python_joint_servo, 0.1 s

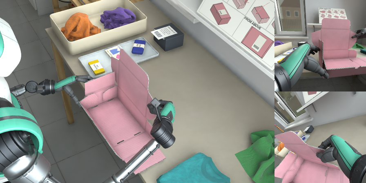R joints 30 23 -2 98 74 -71 28, 565 -128 945, -11 88 -46, 99 11 -4, 0, tips 16 38 123, 22 50 125, 5 50 124, -13 49 122, -27 50 109. L joints -31 8 -1 137 50 -20 -6, 406 120 858, 55 -61 -57, -81 -23 -54, 95, tips 14 7 124, 20 -102 125, 4 -104 125, -12 -101 122, -28 -100 105. Torso joints 219. Base. Camera 80 -850 1871, 36 61 -70, 87 -50 1
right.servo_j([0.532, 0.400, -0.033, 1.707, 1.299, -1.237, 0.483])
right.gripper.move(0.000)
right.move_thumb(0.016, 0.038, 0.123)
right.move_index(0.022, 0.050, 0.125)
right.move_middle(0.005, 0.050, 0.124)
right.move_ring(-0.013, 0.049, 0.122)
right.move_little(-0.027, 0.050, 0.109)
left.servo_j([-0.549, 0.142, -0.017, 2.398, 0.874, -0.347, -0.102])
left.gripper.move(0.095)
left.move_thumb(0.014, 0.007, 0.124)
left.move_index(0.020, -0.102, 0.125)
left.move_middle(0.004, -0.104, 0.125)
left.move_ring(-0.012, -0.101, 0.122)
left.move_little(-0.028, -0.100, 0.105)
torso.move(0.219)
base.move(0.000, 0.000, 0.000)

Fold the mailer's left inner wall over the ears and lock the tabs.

right.servo_j([0.533, 0.398, -0.035, 1.706, 1.298, -1.237, 0.485])
right.gripper.move(0.001)
right.move_thumb(0.017, 0.062, 0.112)
right.move_index(0.019, 0.035, 0.118)
right.move_middle(0.005, 0.047, 0.122)
right.move_ring(-0.012, 0.047, 0.120)
right.move_little(-0.027, 0.049, 0.109)
left.servo_j([-0.472, 0.167, -0.005, 2.394, 0.825, -0.464, -0.034])
left.gripper.move(0.072)
left.move_thumb(0.015, -0.010, 0.127)
left.move_index(0.020, -0.095, 0.127)
left.move_middle(0.004, -0.100, 0.125)
left.move_ring(-0.013, -0.098, 0.122)
left.move_little(-0.028, -0.099, 0.105)
